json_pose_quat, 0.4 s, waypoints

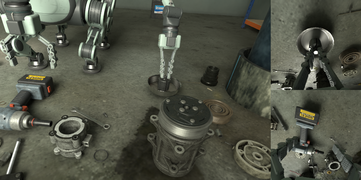R 481 28 162, 0 0 -100, 0 100 0, 116. L 321 493 84, 29 0 -96, 0 100 0, 15. Camera 1010 351 436, -84 2 -54, -2 100 6
{"right": {"position": [0.481, 0.028, 0.162], "rotation": [0.000, 0.000, 1.000, 0.000], "gripper": 0.116}, "left": {"position": [0.321, 0.493, 0.084], "rotation": [0.149, -0.001, 0.989, -0.001], "gripper": 0.015}}

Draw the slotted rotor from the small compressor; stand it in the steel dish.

{"left": {"position": [0.321, 0.494, 0.082], "rotation": [0.149, -0.001, 0.989, 0.000], "gripper": 0.030}}
